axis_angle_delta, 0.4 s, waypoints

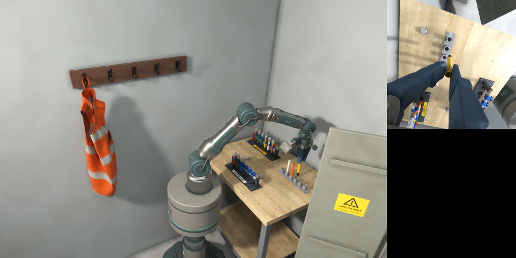R 655 -118 204, 1 0 -100, -98 -18 -1, 13. Base. Camera -385 -1270 1218, 25 84 -49, 96 -29 0

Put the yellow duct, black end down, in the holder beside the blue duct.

position: -13.8 8.6 3.4; rotation: 0.11 0.91 0.39 0.2; gripper: 0.9
base: 0.0 0.0 0.0
